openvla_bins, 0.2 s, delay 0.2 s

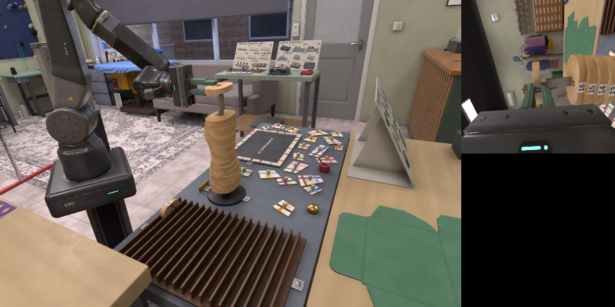R -50 -176 688, 89 16 -43, 5 90 44, 13. Base. Camera 464, -5 -90 -43

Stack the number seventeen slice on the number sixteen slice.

129 132 130 128 128 128 0 128 128 128
